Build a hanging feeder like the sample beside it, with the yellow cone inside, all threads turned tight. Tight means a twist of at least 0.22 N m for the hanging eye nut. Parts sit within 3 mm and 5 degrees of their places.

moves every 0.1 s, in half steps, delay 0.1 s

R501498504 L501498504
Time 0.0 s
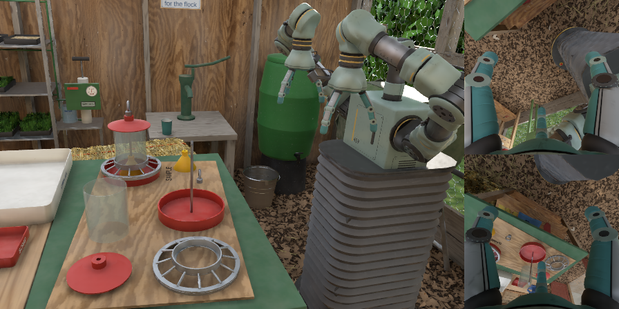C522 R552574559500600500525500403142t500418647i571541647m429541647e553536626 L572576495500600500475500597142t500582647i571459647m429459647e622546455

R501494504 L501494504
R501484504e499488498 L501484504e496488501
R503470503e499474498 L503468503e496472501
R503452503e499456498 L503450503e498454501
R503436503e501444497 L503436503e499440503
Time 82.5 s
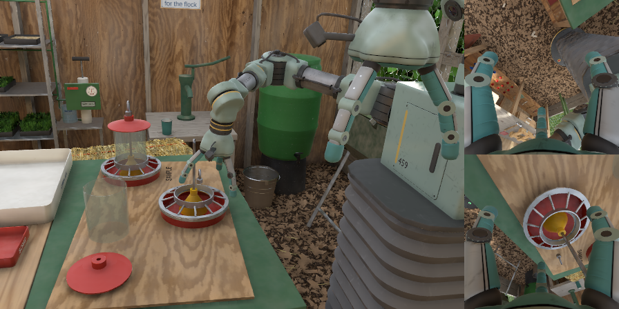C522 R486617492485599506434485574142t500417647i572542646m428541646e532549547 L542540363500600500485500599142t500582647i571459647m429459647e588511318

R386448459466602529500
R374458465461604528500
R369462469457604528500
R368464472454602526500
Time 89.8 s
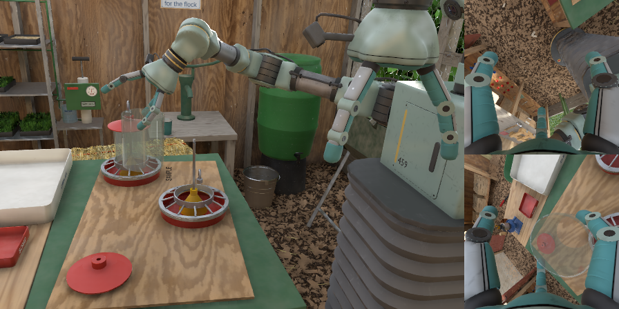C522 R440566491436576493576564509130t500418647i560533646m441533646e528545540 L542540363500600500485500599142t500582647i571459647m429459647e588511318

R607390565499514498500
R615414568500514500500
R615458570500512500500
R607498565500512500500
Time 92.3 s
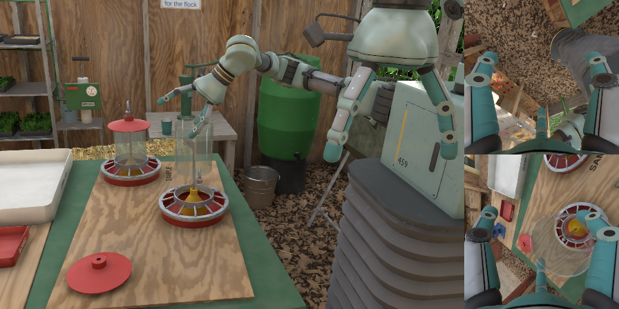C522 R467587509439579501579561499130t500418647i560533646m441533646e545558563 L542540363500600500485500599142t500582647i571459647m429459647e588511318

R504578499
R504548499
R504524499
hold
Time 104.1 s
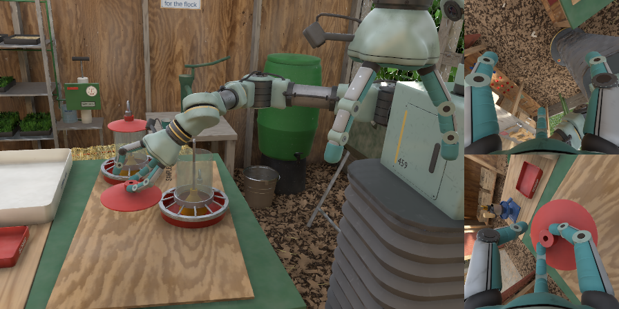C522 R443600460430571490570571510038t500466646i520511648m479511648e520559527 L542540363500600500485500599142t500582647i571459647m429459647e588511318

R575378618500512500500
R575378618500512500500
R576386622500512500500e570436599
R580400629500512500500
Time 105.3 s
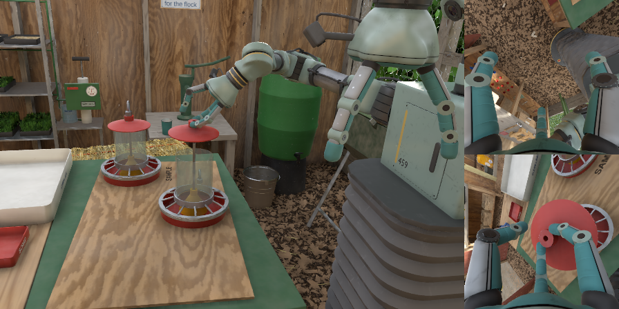C522 R473582509429570500570571499038t500466646i520511648m479511648e552551567 L542540363500600500485500599142t500582647i571459647m429459647e588511318

hold
hold
hold
hold
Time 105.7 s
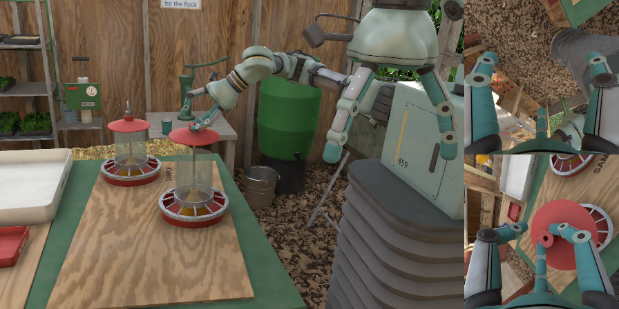C522 R473583509429570500570571500038t500466646i520511648m479511648e552552568 L542540363500600500485500599142t500582647i571459647m429459647e588511318

hold
hold
R501496497
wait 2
R503498497500502500500
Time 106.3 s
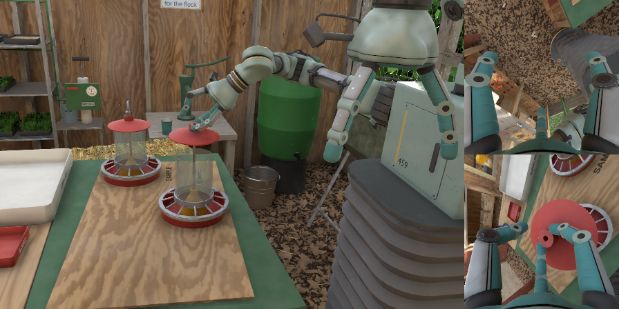C522 R473583509429570500570571500038t500466646i520511648m479511648e552552567 L542540363500600500485500599142t500582647i571459647m429459647e588511318

hold
hold
R502496499500500500500
R502496499
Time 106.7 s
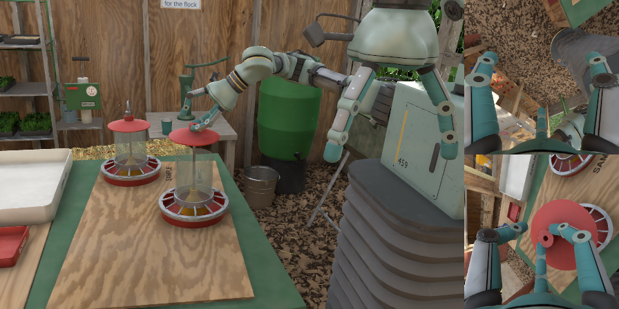C522 R473583509429571501571571499038t500466646i520511648m479511648e552552567 L542540363500600500485500599142t500582647i571459647m429459647e588511318

R502500499
R504506499
R504510499
R504512499
R502512499
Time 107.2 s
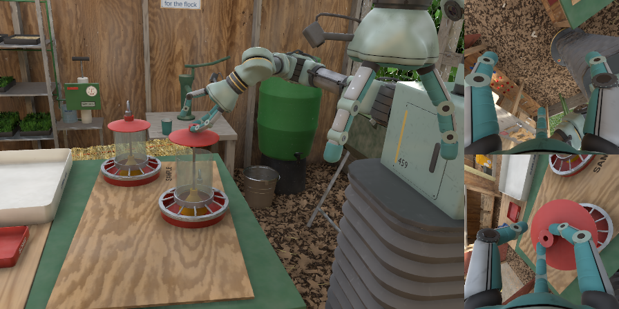C522 R473584509429571501571571499038t500466646i520511648m479511648e552552567 L542540363500600500485500599142t500582647i571459647m429459647e588511318

R502514499
R504514499
R504512499
R504512499
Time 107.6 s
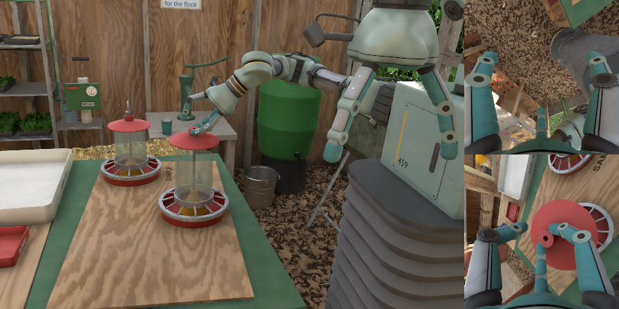C522 R473587508429571501571571499038t500466646i520511648m479511648e552553567 L542540363500600500485500599142t500582647i571459647m429459647e588511318

R502512499
R502512499
R502512499
R504512501
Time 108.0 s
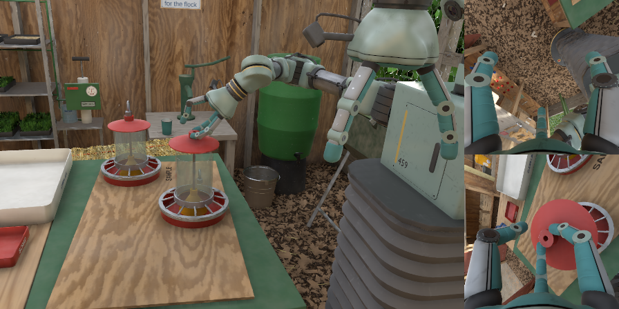C522 R473589508429571501571571499038t500466646i520511648m479511648e552554567 L542540363500600500485500599142t500582647i571459647m429459647e588511318

R504512501
R504514501
R502514499
R502514499
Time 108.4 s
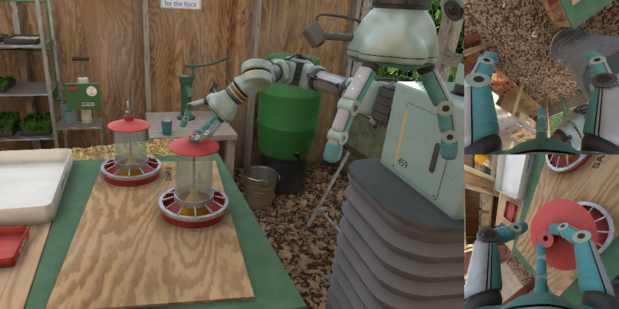C522 R473591509429571501571571499038t500466646i520511648m479511648e552555568 L542540363500600500485500599142t500582647i571459647m429459647e588511318

R502512499
R502512499
R504512499
R504512499
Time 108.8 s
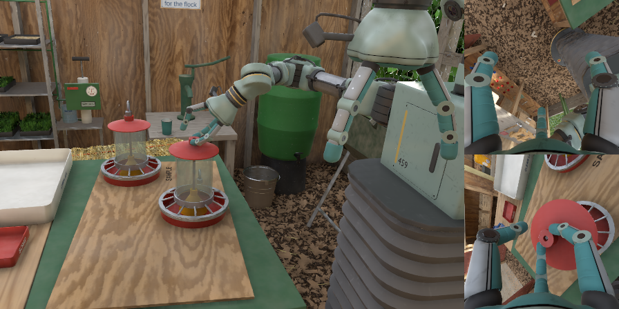C522 R473594509429571501571571499038t500466646i520511648m479511648e552556568 L542540363500600500485500599142t500582647i571459647m429459647e588511318

R504512499
R504512499
R502512499
hold
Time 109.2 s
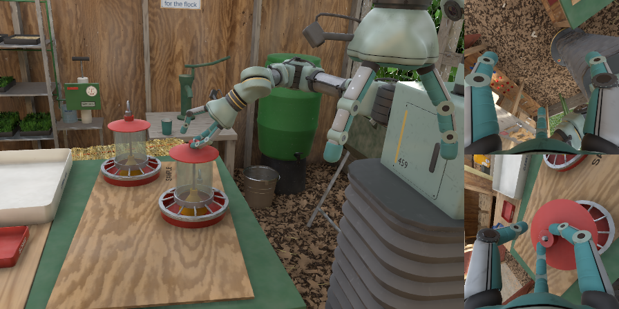C522 R473596509429571501571571499038t500466646i520511648m479511648e552558568 L542540363500600500485500599142t500582647i571459647m429459647e588511318

hold
hold
Ri498500499m502500499
R502494499i499500500m501500500
R502482499t500499500i500501500m500501500e497486497
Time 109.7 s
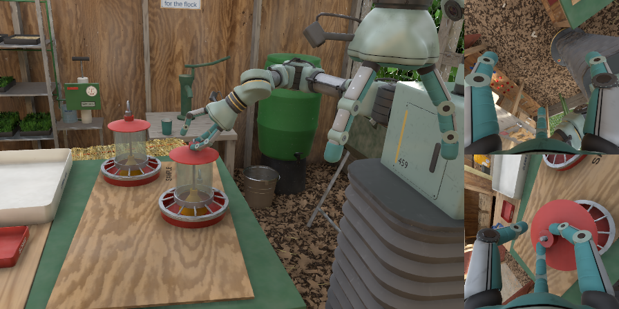C522 R473597509429571501571571499039t500466646i522511648m478510648e552558568 L542540363500600500485500599142t500582647i571459647m429459647e588511318

R503464501502498499500t500497500i501501500m499502500
R502432518506494494500t500496500i502502500m498502500
R502412544514486485500t500495500i503502499m497502499
R502426580524472471500t500499500i507504499m493504499
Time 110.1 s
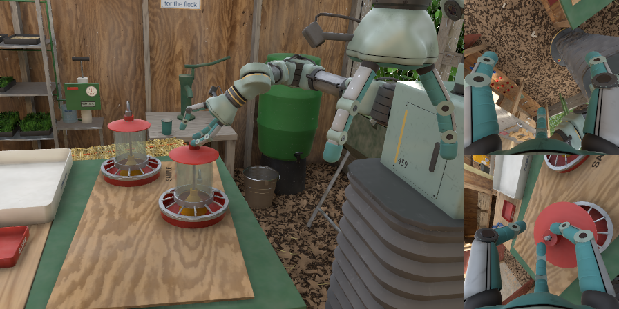C522 R473590511431572501572569503045t500462646i524513648m476513648e553554568 L542540363500600500485500599142t500582647i571459647m429459647e587511318

R503464607534456457500t500502500i506504499m494504499
R501520620535446448500t500505500m496503499
R501564618534442446500t500505500
R501596612530440447500i500501500m500501500
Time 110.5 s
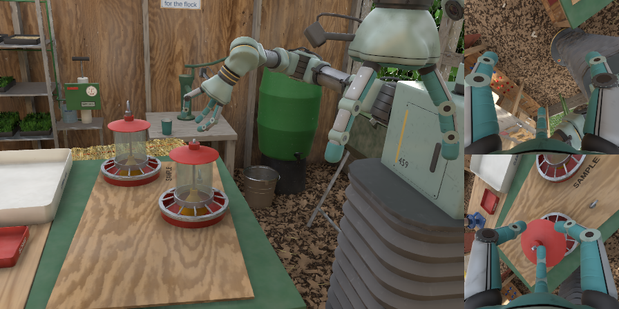C522 R473589527450587500583547531052t500465646i529516647m471516647e557551570 L542540363500600500485500599142t500582647i571459647m429459647e588511318

R500610606527440448500
R501618601521438450500
R500620599517438452500
R500622597513440453500
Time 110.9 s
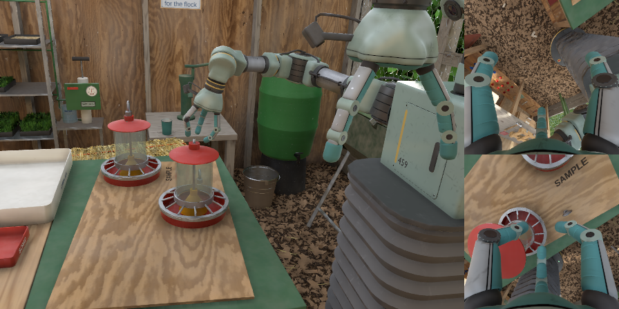C522 R474607543476597500577520560051t500467646i529517647m471517647e554553569 L542540363500600500485500599142t500582647i571459647m429459647e587511318

R500624593510442456500
R501620576507452464500
R502612556504464473500
R503590533
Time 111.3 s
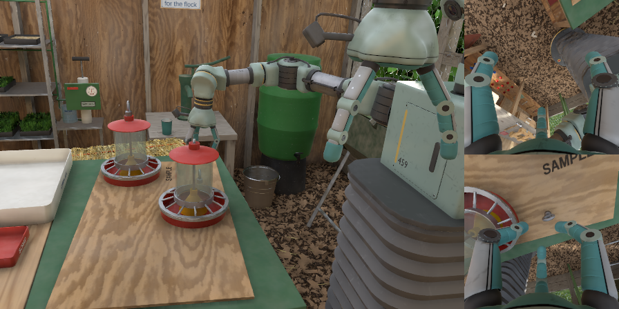C522 R474626556497600500561502580051t500467646i529517647m471517647e546558563 L542540363500600500485500599142t500582647i571459647m429459647e588511318

R503566516502488493500
R504538505
hold
hold
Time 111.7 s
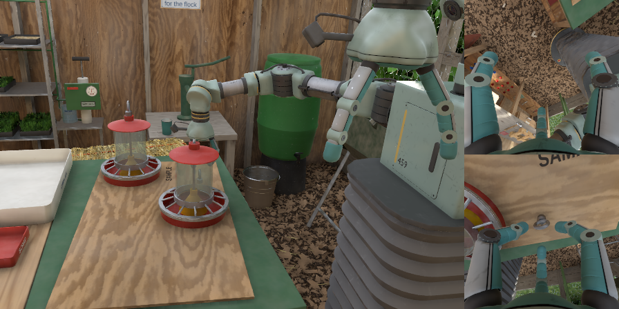C522 R474635558500600500556500583051t500467646i529517647m471517647e544562561 L542540363500600500485500599142t500582647i571459647m429459647e588511318

hold
hold
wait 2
R504504499
R504514499500502500500
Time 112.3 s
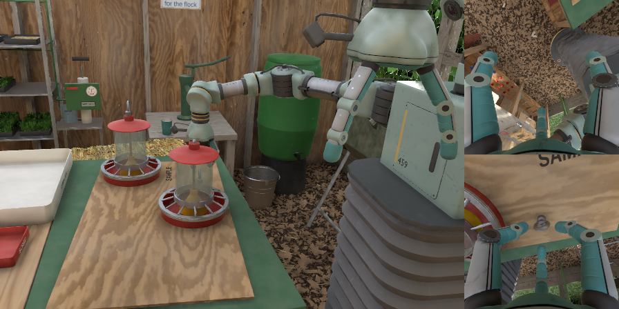C522 R474635558500600500556500583051t500467646i529517647m471517647e544562561 L542540363500600500485500599142t500582647i571459647m429459647e588511318

R504530499
R503540497
R501548497
R503552497
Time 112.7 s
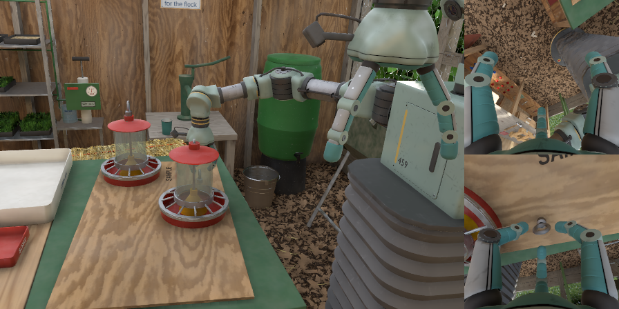C522 R474641558500600500557500582051t500467646i529517647m471517647e543565561 L542540363500600500485500599142t500582647i571459647m429459647e588511318

R504550499
R504546499
R504534499
R501522497501500502500
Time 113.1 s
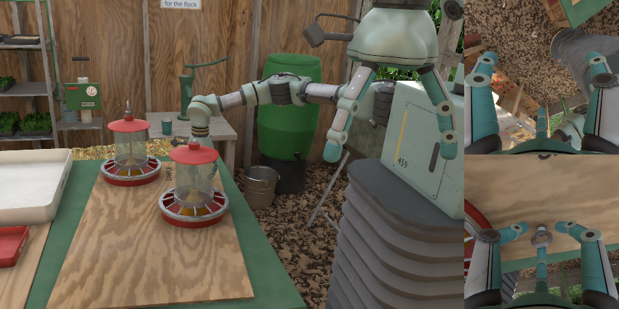C522 R474649558501600500557500582051t500467646i529517647m471517647e542569559 L542540363500600500485500599142t500582647i571459647m429459647e588511318

R502512499
R502504499
hold
hold
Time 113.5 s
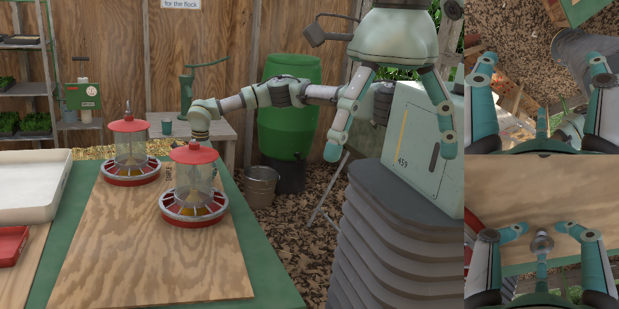C522 R474651558500600500557500582051t500467646i529517647m471517647e542570559 L542540363500600500485500599142t500582647i571459647m429459647e588511318

hold
Rt500508500i492495499m508495499
Rt500511500i489493499m511493499
Rt500512500i489494500m511494500
Rt500508500i493496500m507496500
Rt500504499i495497498m505497498
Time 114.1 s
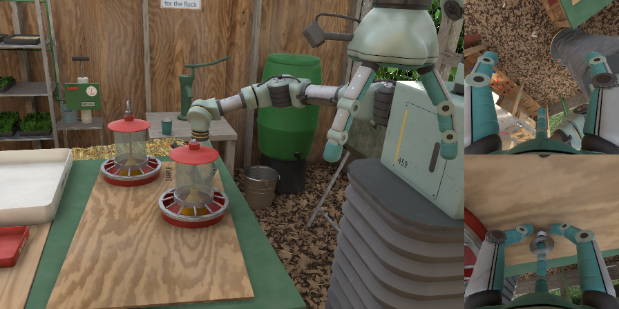C522 R474651558500600500557500582027t500479647i519511647m481511647e542570559 L542540363500600500485500599142t500582647i571459647m429459647e588511318

Rt500502500i497498500m503498500
Rt500503499i496498499m504498499
Rt500507497i491495496m509495496
Rt500511495i486492492m514492492
